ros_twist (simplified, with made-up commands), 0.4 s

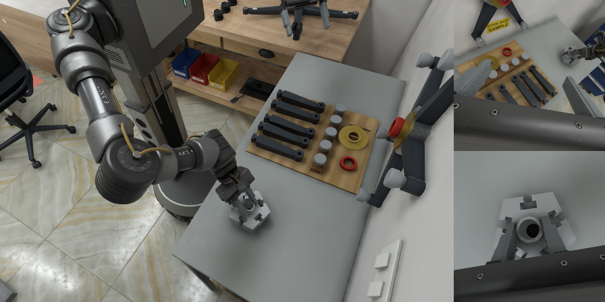R 548 -289 77, 55 -13 -82, -23 -97 0, 37. L 500 190 389, 57 -59 -58, -71 -71 3, 110. Camera 693 -576 884, -32 45 -83, 87 50 -7

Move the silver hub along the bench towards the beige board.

right_twist: {linear: {x: 0.001, y: 0.002, z: -0.037}, angular: {x: 0.00, y: 0.00, z: 0.00}}
right_gripper: {position: 0.024}
left_twist: {linear: {x: 0.000, y: 0.000, z: 0.000}, angular: {x: 0.00, y: 0.00, z: 0.00}}
left_gripper: {position: 0.110}
